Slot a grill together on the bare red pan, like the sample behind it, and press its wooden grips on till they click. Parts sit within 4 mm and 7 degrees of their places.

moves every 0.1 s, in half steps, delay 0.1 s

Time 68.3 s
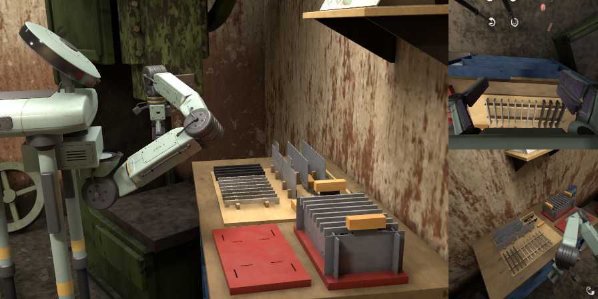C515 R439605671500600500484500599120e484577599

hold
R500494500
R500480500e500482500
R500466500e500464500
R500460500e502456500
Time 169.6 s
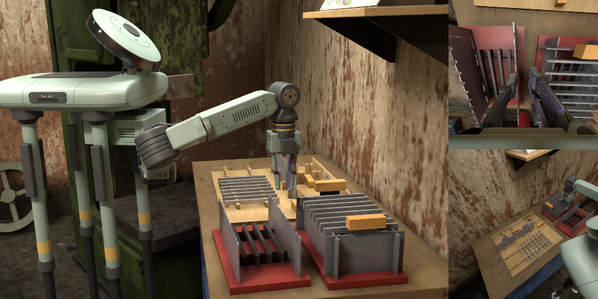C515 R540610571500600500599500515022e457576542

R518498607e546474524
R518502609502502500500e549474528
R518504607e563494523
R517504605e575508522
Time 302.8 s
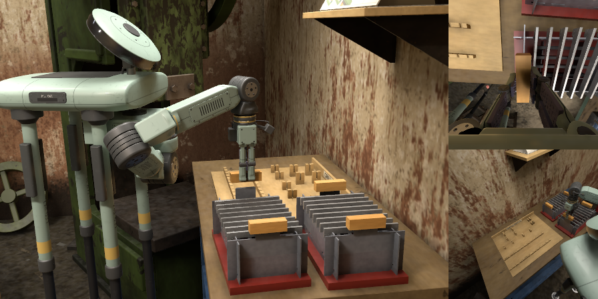C515 R514608583500600500516500401023e438575542

R500506498
hold
R500500500
hold
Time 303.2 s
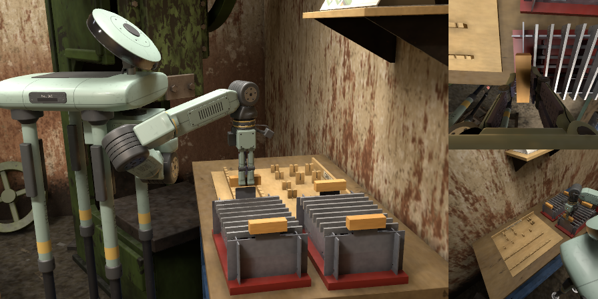C515 R513610583500600500515500401023e437576542

R500502500
R500506500
R500510500
R500510500
R500510500
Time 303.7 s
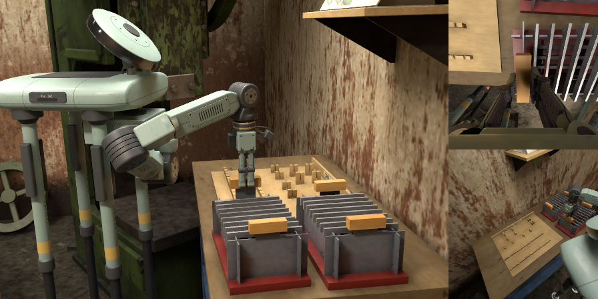C515 R513612583500600500515500401023e437576542

R500512500
R500512500
R500512500
R500512500
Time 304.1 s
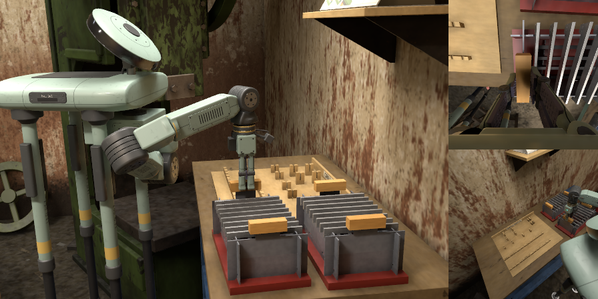C515 R513614583500600500515500401023e437577541

R500510500
R500510500
R500510500
R500512500
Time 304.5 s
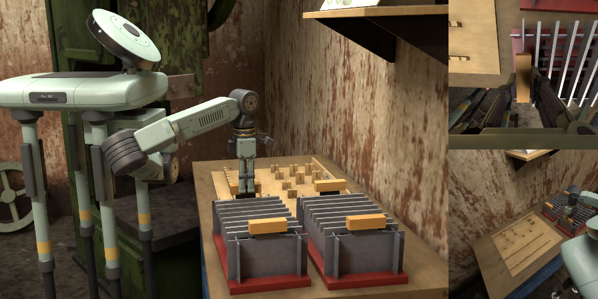C515 R513616583500600500515500401023e437578541

R500516500
R500520500
R500524500
R500526500
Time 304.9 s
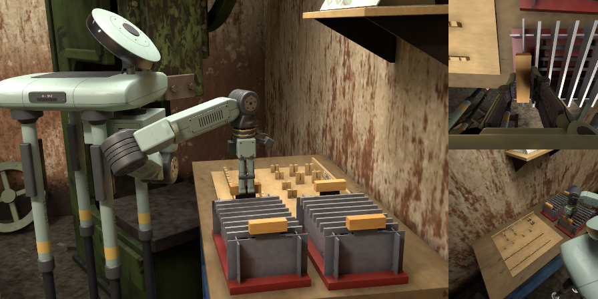C515 R513617583501600500515500401023e437578541

R502500500
hold
R500498500
hold
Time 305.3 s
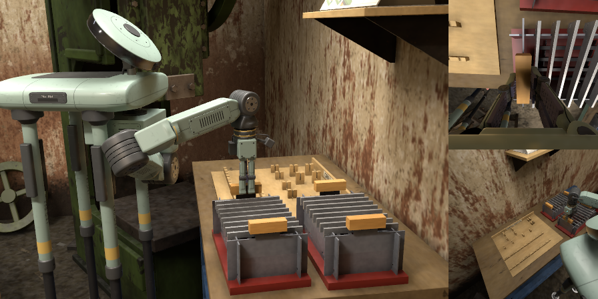C515 R513617583500600500515500401023e437579541

hold
hold
R500494500
R500492500
hold
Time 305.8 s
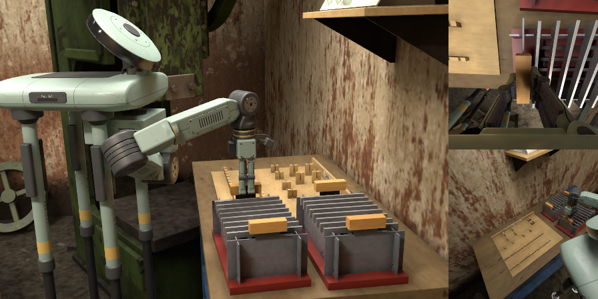C515 R513617583500600500515500401023e437579541

hold
hold
R498498500
R498502500500500500513
hold
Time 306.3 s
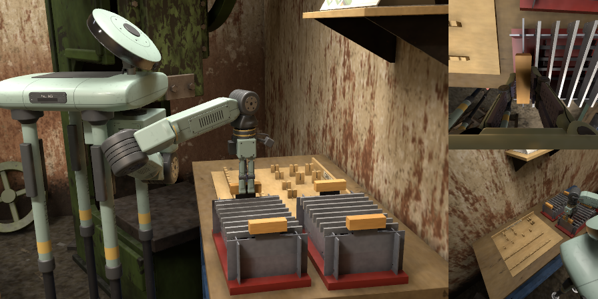C515 R513617583500600500515500401023e437578541

R500500500
hold
R500498500
R500484500
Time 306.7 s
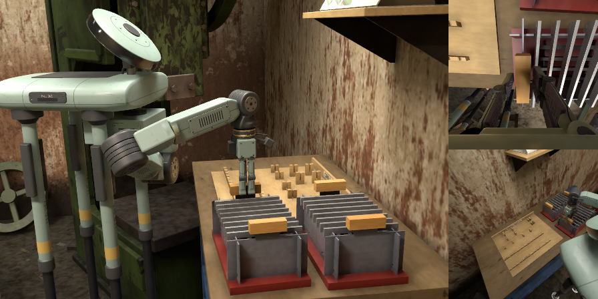C515 R513617583500600500515500401036e437579541

R500466502500500500540
R497440503500500500540
R491418506500500500540e516480507
R478422513500500500540e517492502
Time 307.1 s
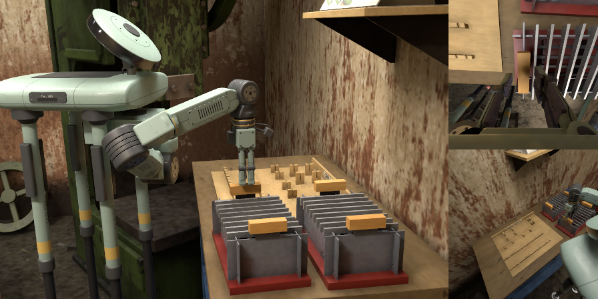C515 R513607583500600500515500401045e437575542

R464438520500500502540e505494503
R449464528500500502540e492502500
R442482534500500500540e480504500
R440496534500500500540
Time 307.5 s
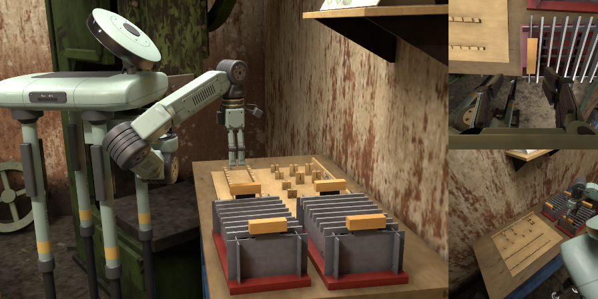C515 R503595589501600500515500401084e436575542

R442500534500500502536
R455502527
R471502517
R485502507
